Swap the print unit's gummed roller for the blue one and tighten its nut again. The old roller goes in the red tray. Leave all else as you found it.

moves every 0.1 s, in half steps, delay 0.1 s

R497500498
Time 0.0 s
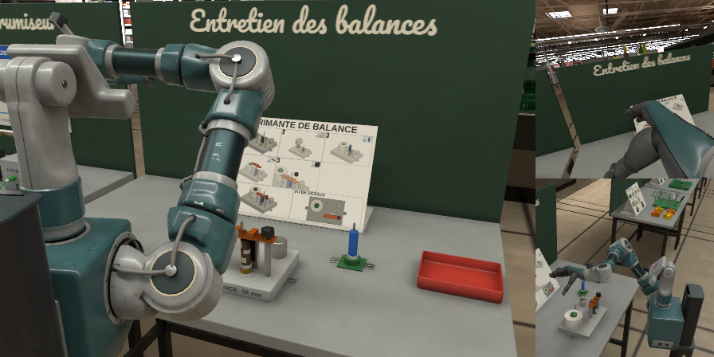C519 R418542524469560574577470557096t515488623i521606624m504606625r487607622l472604602e492530449

Rm500498500
Ri498500500m500481499r500489501l500498501
Ri496500500m500456485r500458494l502476507
Ri495500500m502446462r502437467l506446496
Rm502461457r503451448l507440468
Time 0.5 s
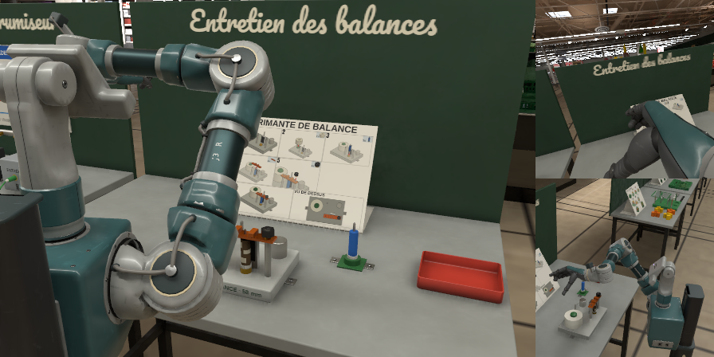C519 R418542524469560574577470557085t515488623i518605624m504570616r487574619l473587608e492530449

Ri498500500m502484471l505464455
Rl501491466
Rm500499494l500501485
Rm500500495r500501495
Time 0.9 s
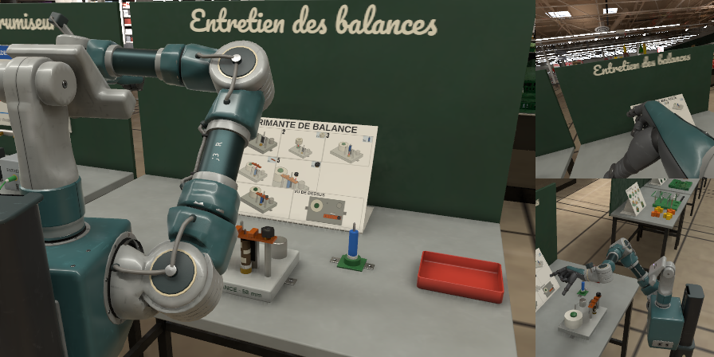C519 R418542524469560574577470557071t515488623i515605624m506543579r490539571l479538563e492530449

Rl500500497
R495504497498498503500
R490510496495496508500e504502500
R483516497491492514500e507502500
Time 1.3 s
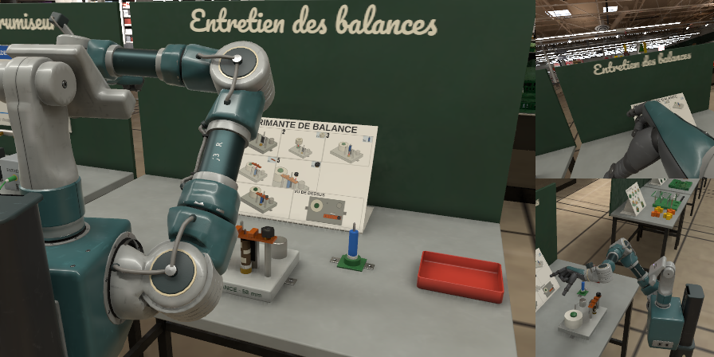C519 R418542524467560573577472558072t515488623i515606624m506543574r490540566l478539559e492530449

R478522493487490520500e510504499
R473530490483488527500e513506501
R468534487480486535500e518506502
R461536483476484542500e521508501
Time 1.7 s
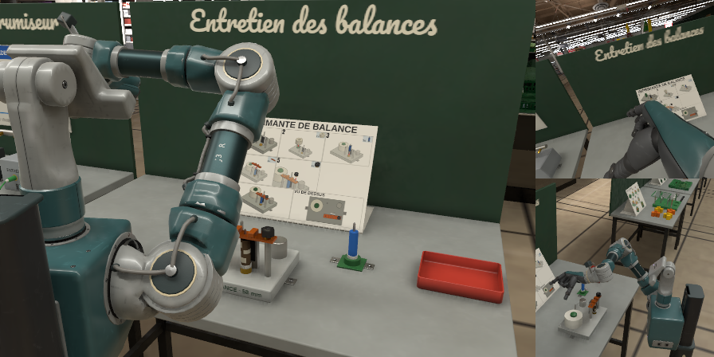C519 R413548522451560563575491566072t515488623i515606624m506543574r490540566l478539559e494530449

R458536476470484547500e523510501
R454532468465484556500e524510499
R451524462461486563500e529512499
R451516455455490568500e529514499
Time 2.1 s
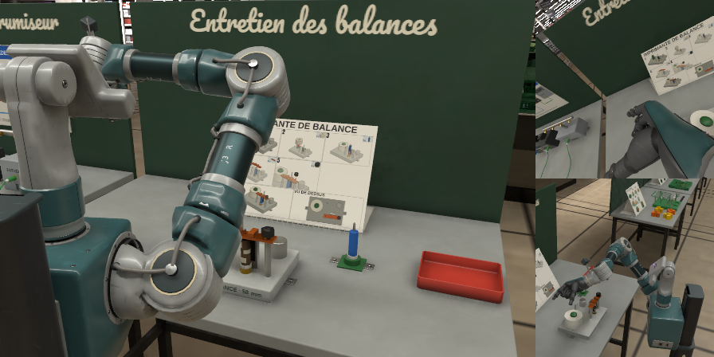C519 R403555516424549544562534570072t515488623i515606624m506543574r490540566l478539559e499532449

R450504452449492577500e532516499
R454490450443496582500e534516498
R462472452438500586500e536518499
R470456457434502591500e537520497
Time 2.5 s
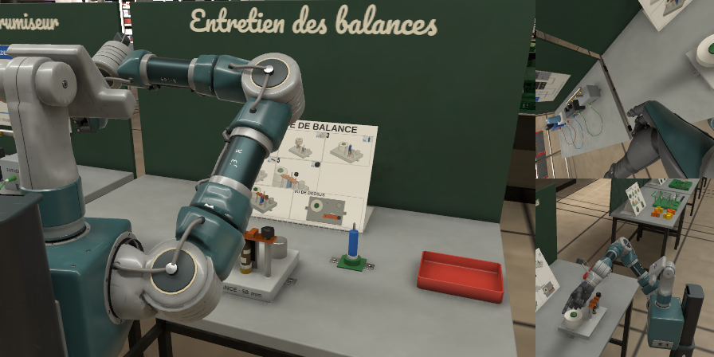C519 R392553506405512529525584548072t515488623i515606624m506543574r490540566l478539559e505534448

R483442468427506593500e537522497
R497430482422510597500e538524496
R515422498419514598500e538526496
R535422515417516599500e540530497
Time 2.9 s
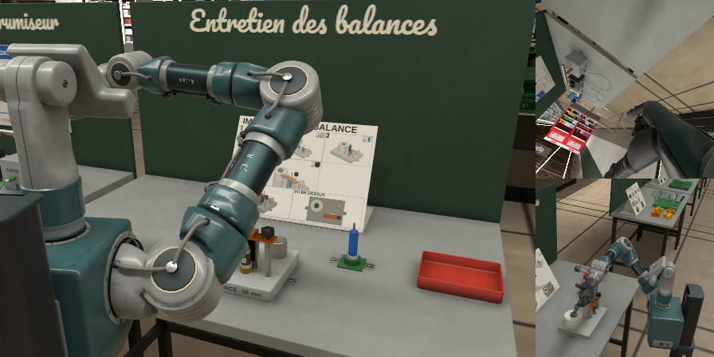C519 R391538501416466542461592498072t515488623i515606624m506543574r490540566l478539559e512537447

R555428532414518602500
R573438549414522602500
R591456562414524602500
R606476569415528600500
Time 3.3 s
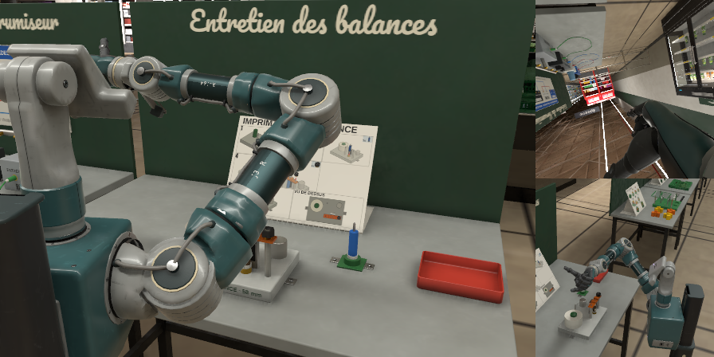C519 R406524511457456579410529467072t515488623i515606624m506543574r490540566l478539559e520542445

R618500572419530598500
R626522570423534596500
R630546563425538592500e532526487
R629566550430540588500e528520482
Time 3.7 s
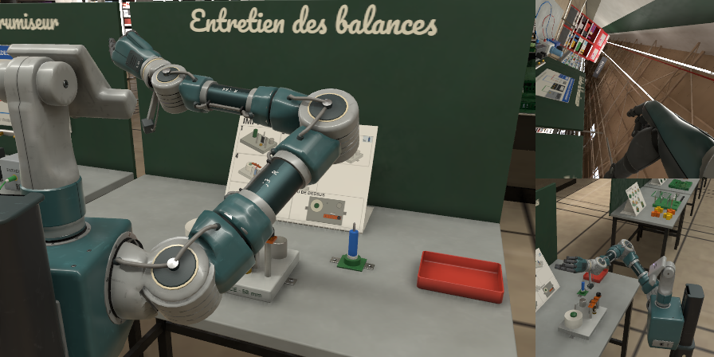C519 R433527528497496600414448496072t515488623i515606624m506543574r490540566l478539559e527548443

R624582536436544583500e527520484
R617594521440546576500e526520485
R608600504443548568500e523518486
R598602491447548561500e521518485
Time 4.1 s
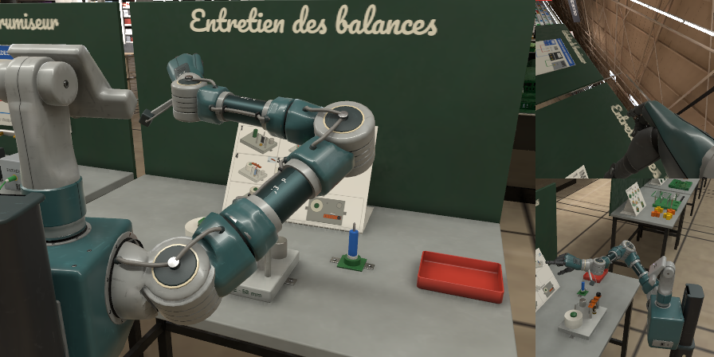C519 R460547534515546587463421548072t515488623i515606624m506543574r490540566l478539559e533552439

R588600477453548553500e518516486
R577594468457546546500e515514488
R564584462461544539500e515512488
R554574459465540530500e513512491
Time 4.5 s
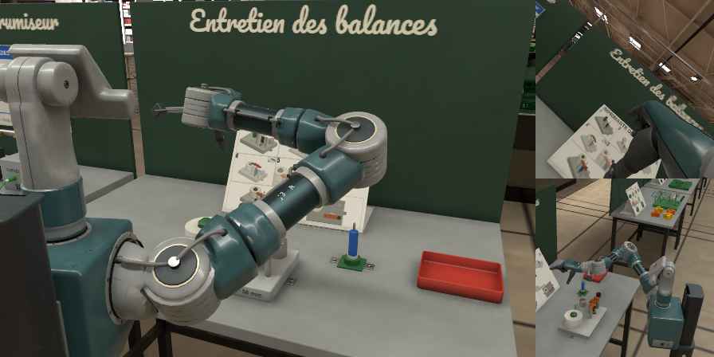C519 R479570529516578561513437577072t515488623i515606624m506543574r490540566l478539559e538556436

R544564457469534523500e510510492
R534552460474530519500
R527542465479524515500
R518530471485518509500
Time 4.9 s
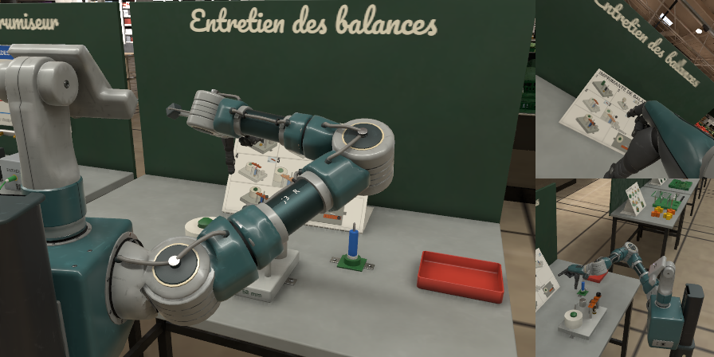C519 R488583519513591539542459581072t515488623i515606624m506543574r490540566l478539559e540558434

R511520479490514505500
R505510489493508503500
hold
hold
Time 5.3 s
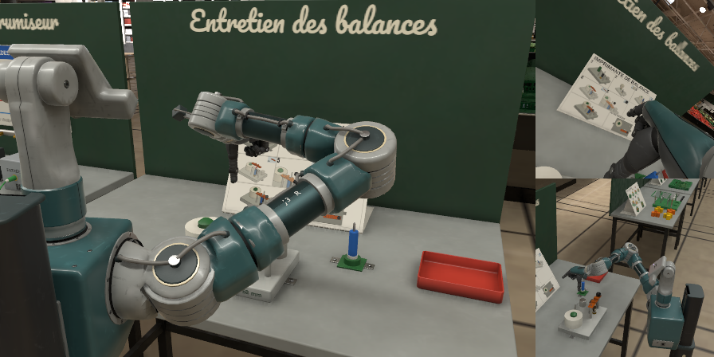C519 R491587516512594532550466580072t515488623i515606624m506543574r490540566l478539559e541559434

hold
hold
R498498496
R496498495
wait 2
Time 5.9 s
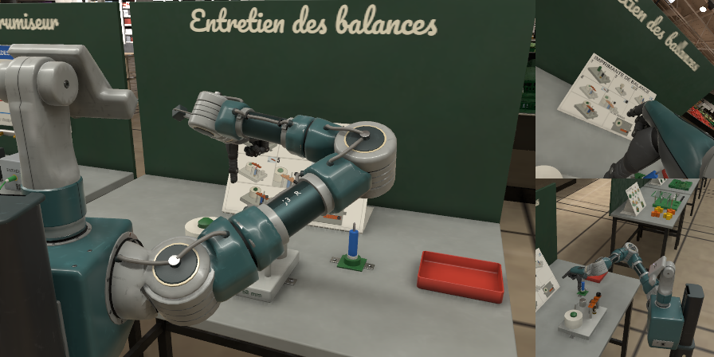C519 R491587515512594532550466580072t515488623i515606624m506543574r490540566l478539559e541559434

hold
B497498500
R497498498 B489492500
B477483500
B465475500
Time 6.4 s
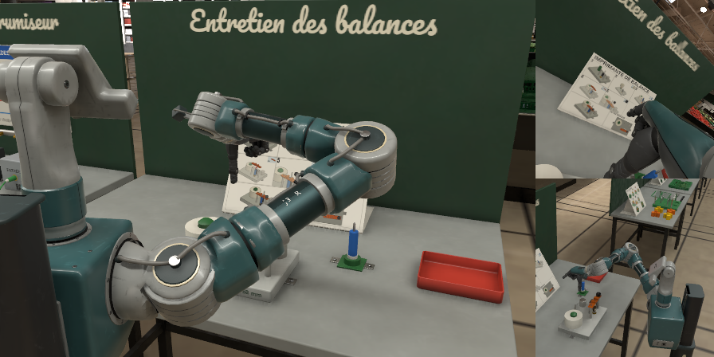C519 R491587514513594531550467580072t515488623i515606624m506543574r490540566l478539559e542559432

B457469500
B452465500
B449464501
B450464501
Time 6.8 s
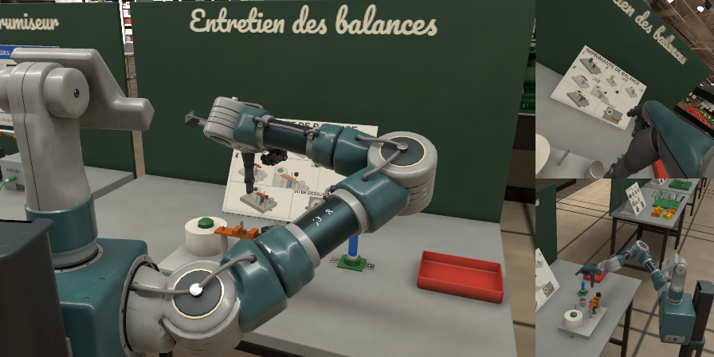C519 R502587495512594532550466580072t515488623i515606624m506543574r490540566l478539559e553559413

B453466501
B459470500
B467477500
B478484500
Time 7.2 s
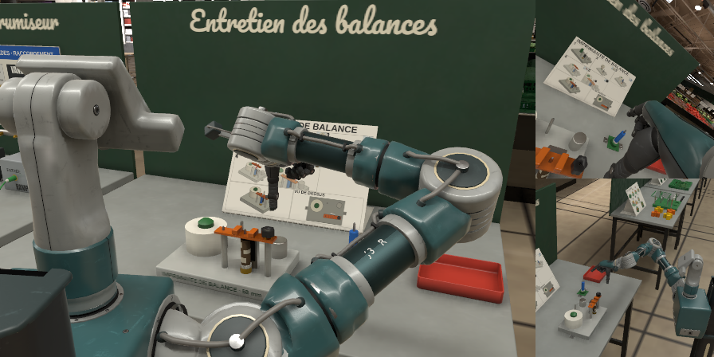C519 R514587473512594532550466580072t515488623i515606624m506543574r490540566l478539559e564559393

B489493500
hold
hold
hold
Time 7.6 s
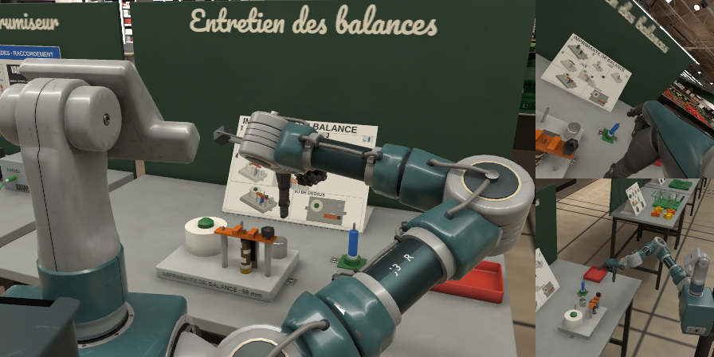C519 R518587467512594532550466580072t515488623i515606624m506543574r490540566l478539559e568559386

hold
hold
hold
hold
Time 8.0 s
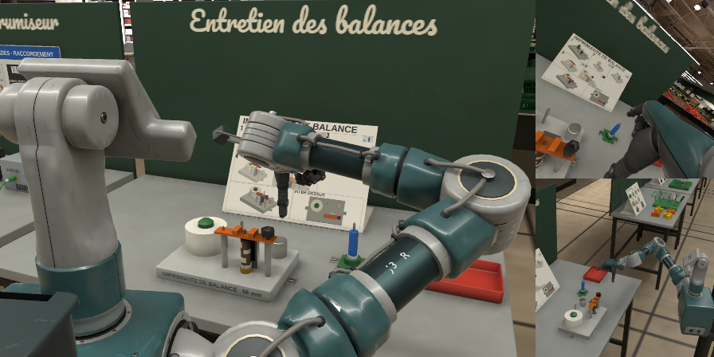C519 R517587467512594532550466580072t515488623i515606624m506543574r490540566l478539559e568559386

hold
R486498503493500503500t500504501i500497501
R472498511487500506500t500509502i500491502
R457498520479500508500t500512501i500489501
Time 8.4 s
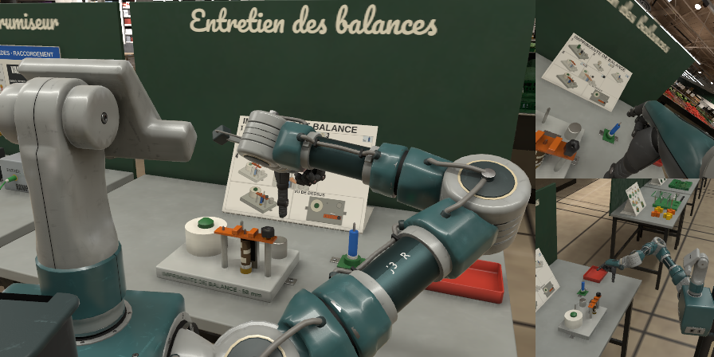C519 R517587468512595530550468580070t515489623i515605624m506543574r490540566l478539559e567559387

R447498524473500509500t500513500i500488500
R442498525472500511500t500510500i500489500
R445498524474500512500t500510500i500488500
R455498519477500509500t500512500i500487500
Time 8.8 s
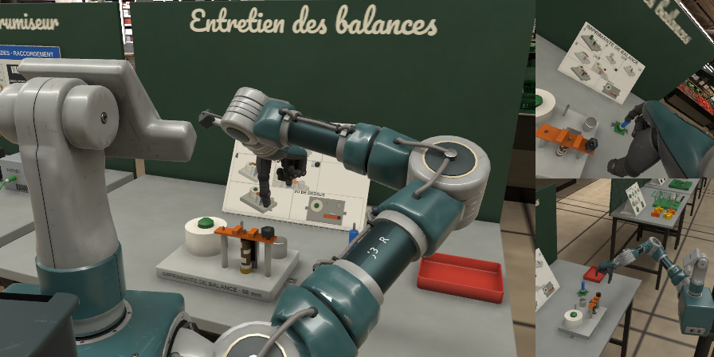C519 R506587472505599513552487585047t515504625i515589625m506543574r490540566l478539559e558555396

R468498513484500507500t500501500i500499500e468490525
R482498505t501513499i501488499m500500499r500500499l501501499
Rt500499500i500497500m500500501r500501500l501500500
R499498497500500500500t499503500m500500501
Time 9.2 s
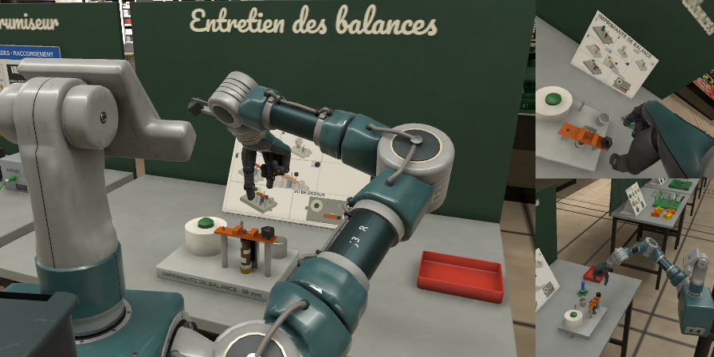C519 R499587475500600500552500585032t515514625i516578625m506544574r490540566l479539559e551553402

Rt499500500r500500501l500500501
hold
R497500498
hold
hold
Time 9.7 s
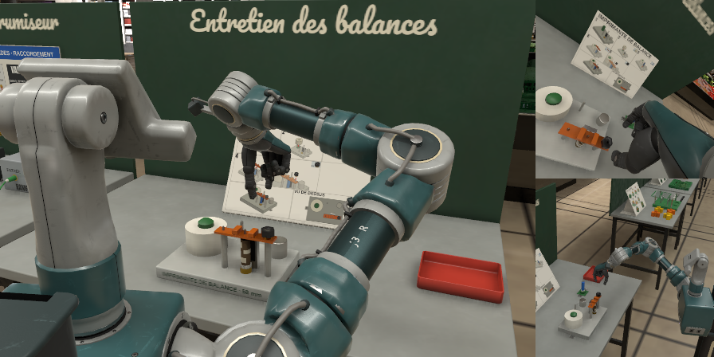C519 R499587475500600500552500585028t515517624i515576625m506543575r490540567l479539560e551553402

R498506499500508500500t500503500i499497500
R500512500500514500500t500504500i500497500m500500499r500500499
R502520501500522500500t501510499i501491499m500500497r500500498l500500498
R502526501500528500500t500501500i500498500m500500499r500500499l500500499
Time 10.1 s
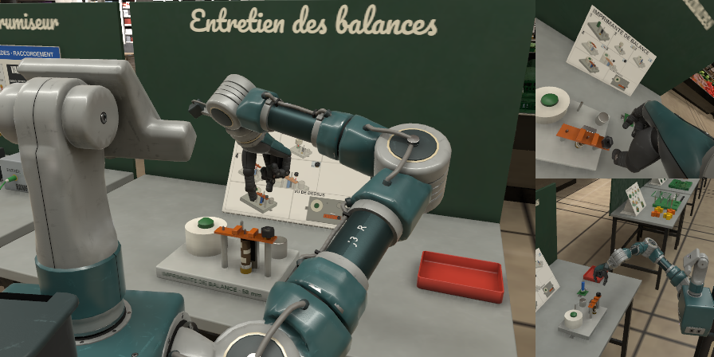C519 R500589475500600500558500582023t515520624i515574625m506543574r490540566l479539560e550553403

R502530501500532500500t500508499i500492499m500500499r500500499l500500499
R504530500501534498500t499498500i499502500m500500502r500500501l500500501
R504530500499534497500e479502518
R502530501498534499500e475492513
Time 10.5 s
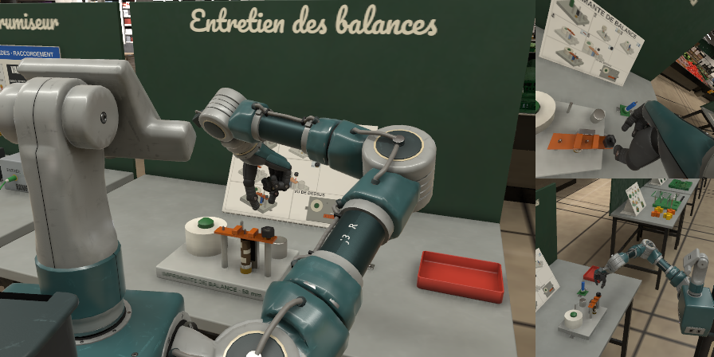C519 R501595476500600501576500565017t515524624i515570625m506543574r490540566l479539559e547555406

R502530501500534500500t500498500e475486510
R503530499500534500500e473484509
R503530499500528500500e476486508
R502530501500522500500e482498510
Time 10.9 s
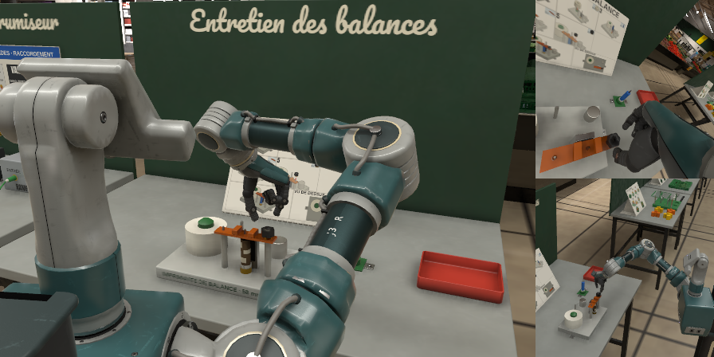C519 R502602476500600500589500545021t515522624i515572625m506543574r490540566l479539559e542552409

R502528501500516500500
R500528500500510500500
R498526499
R497522498500502500500
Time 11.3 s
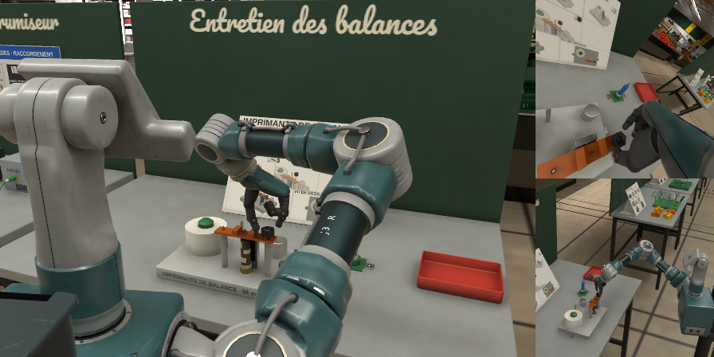C519 R503608477500600500594500535021t515521624i515572625m506543574r490540566l479539559e539553410

R498514496
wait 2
Rt500502500i500498500
Rt500505500i500496500
hold
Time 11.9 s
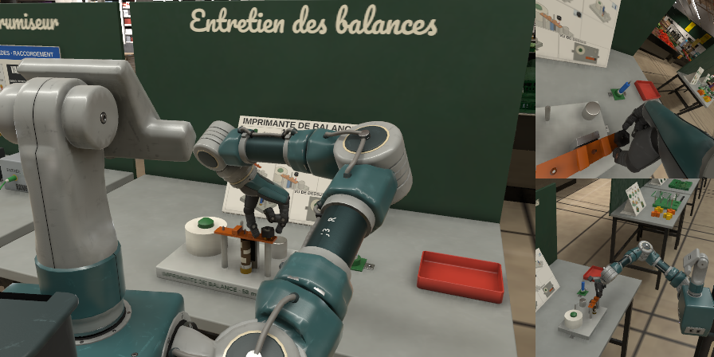C519 R503611476500600500594500535020t515522624i515572625m506543574r490540566l479539559e540554411

Rt500504500i500496500
Rt500503500i500496500
Rt500498500i500496500
Rt501505499i501494499m500500499r500500499
Rt502514496i502487496m500500497r500500497l501500497
Rt502520495i503482494
Rm500500497r500500497
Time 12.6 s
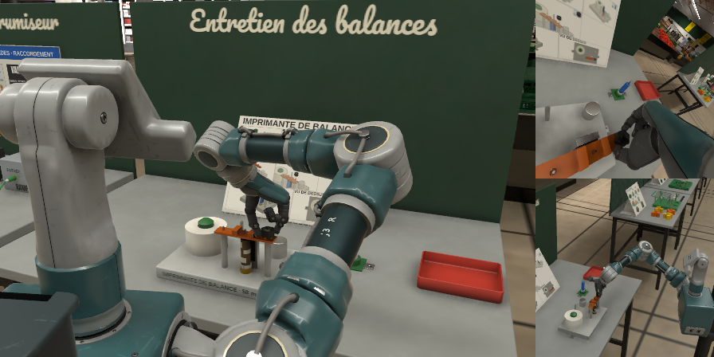C519 R503611476500600500594500535013t515527624i516566625m506543573r490540565l479539559e540554411

Rt502519495i502482494m500500497r500500497l501500498
Rm500500497l500500498
Rm500500497r500500497l500500498
R498498499500492500500t502518495i503483495m500500497r500500497l500500498
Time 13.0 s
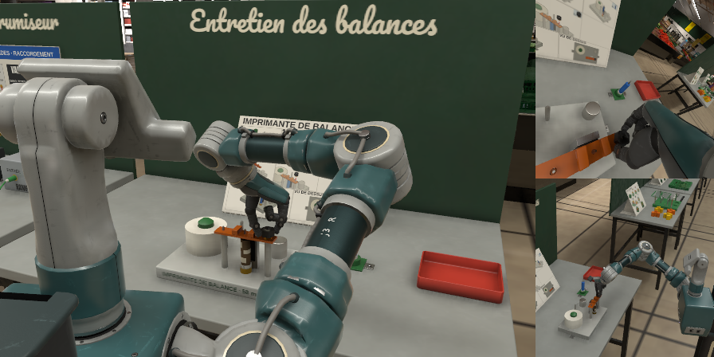C519 R503611476500600500594500535012t515528624i515566625m506543569r491540561l479539555e540554411

R498498499500454500500t502516495i503484495m500500497l500501498
R498498499501412498500t502515496i502485496m500500497r499501498l500501498e565504456
R498498499503390499500m500500497
R498498499503386499500i501486496m500501498r500501499l500501499
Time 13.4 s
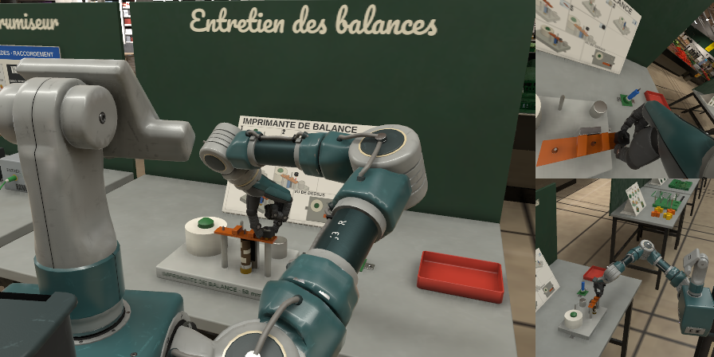C519 R503611476500600499578500563012t515527624i516566625m506544565r490540558l479540553e547555407

R498498499502386501500t501514496r500501499l500501499e579540441
R498498499502388501500t500514496i502487496m500501499
R498496499503396499500r500501499l500501499
R498496499503404499500
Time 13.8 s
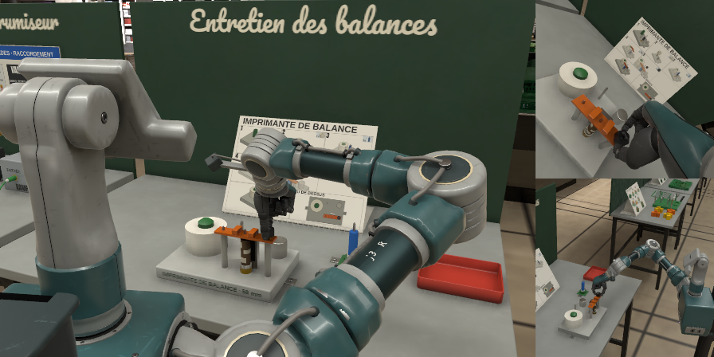C519 R503611476500600499506501600013t516527624i515566625m506545563r490541557l478541552e563562395

R498494499502428501500t499507498i501493498e520528487
R500488500501464503500t499500500i499500500l500499501
R500486500501510503500t500499500i500501500r500499501
R499490497499556502500t500499500i500502500
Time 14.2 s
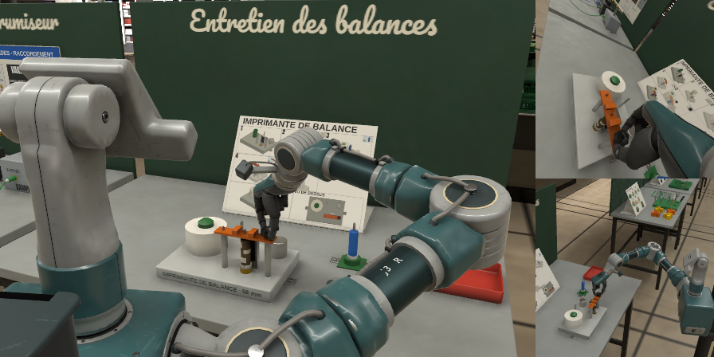C519 R503611476500600500456500590014t517526624i515566625m506545563r490542556l478542551e567568392

R498496496500584500500t500499500i500502500
R497500498498600499500t500498500i500502500e459454528
R496502500498608499500t499496500i500504500m500499505r500500502l501499502
R496500500498614499500m500498507r500499506l501498503e425454555
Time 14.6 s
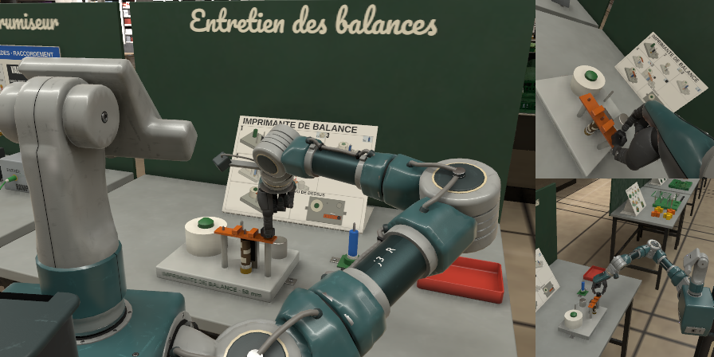C519 R503610476500600500508500600018t516524624i515569625m506545563r490541557l478541552e563561395

R497500501500616500500t499504500i500497500m500499510r500499508l501499507
R498500499498616499500m500500507e411474559
R499502497498608499500t499506500i500495500
R498502496499568497500t501500500i500495500l500500501
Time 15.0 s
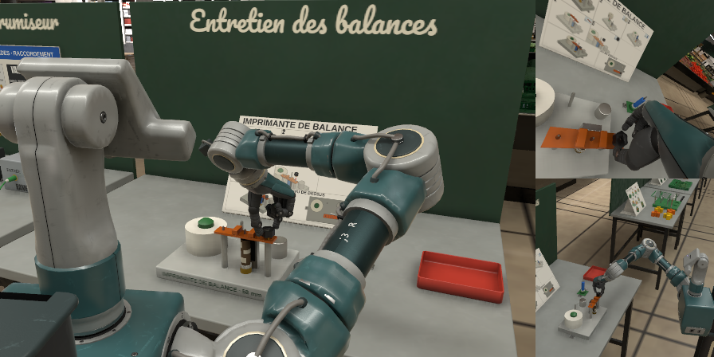C519 R503610477499600501579500562017t515524625i515569625m506543573r490540565l479539558e546553406

R498504496498526499500t501499500i501495500
Rt501504499i501497499
R498502496498494499500t501510498i501493498m500500499r500501499l500500499
R497500498498454499500t501516496i501489496m500500497r500500497l500500497
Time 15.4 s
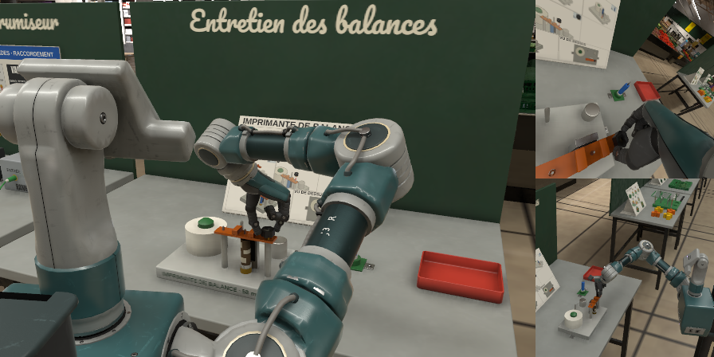C519 R503610476500600501594500535015t515524625i516566626m506543574r490540566l479539559e540553410

R498500499500412500500t501516496i502487496l501500497e565506456
R499498497502390501500t500514496i502486496m500500497r500500497
R499498497503386499500m500500497r500500497l501501498
R498498499501386498500m500500497l500500498e580542444
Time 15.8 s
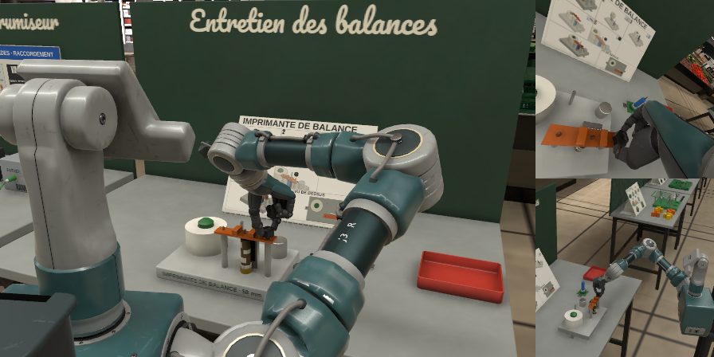C519 R503610476500600500563500578012t516527624i516566625m507543571r491540563l479539556e551555403

R498498499501388498500m500500497r500500497l500500498
R499498497502396501500t499514497m500500497l500500498e552542459
R501498498503404502500m500500497r500501497l500501498
R500496500503428502500t499507499i501493499m500500499r500500499l500500499
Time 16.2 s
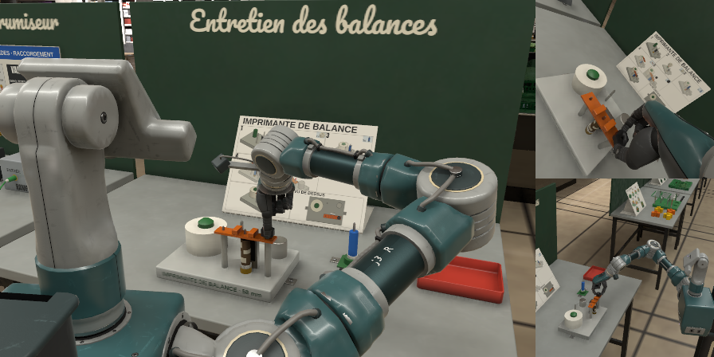C519 R503610476501600499488501599012t516527624i515566625m507544567r491540559l479540554e565563393

R500494500502464501500t500499500i500499500m500500502r500500502l500500501
R500494500500510500500i500501500m500500502r500500502
R498496499499554502500t499498499i500501499r500500501
R497498498499582502500t499498499i500502499e475460513
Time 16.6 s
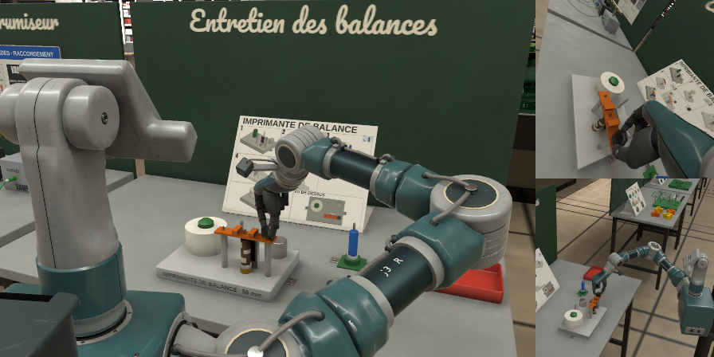C519 R503610476500600500461500592015t517525625i515567625m507543567r491540560l479540554e567567392

R497500498498596499500t500498500i500502500
R496498500498604499500t500497500i500503500
R496500500498610499500m500500503r500500502l500500502e429456552
R498500499498614499500t499502500i500499500m499500507r499500506l500499506
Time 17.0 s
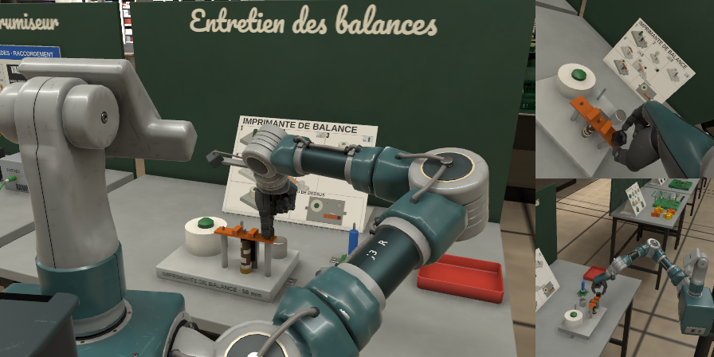C519 R503609476499600500526500597019t516523624i515570625m507544567r491540560l479540554e560559397

R498500499498616499500t499504500i500497500e411472559
R497502498498610499500
R497502498499572497500t500499500i500497500
R498504496498530499500i500497500
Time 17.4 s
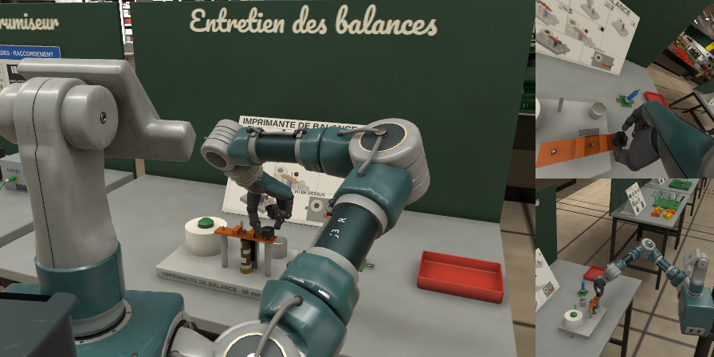C519 R503609477499600501588500547017t515524624i515569625m506543574r490540566l478539560e542552408

Ri500497500
R498500496498496499500i500497500
R496500500498458499500i500496500
R496500500500414500500e564506458
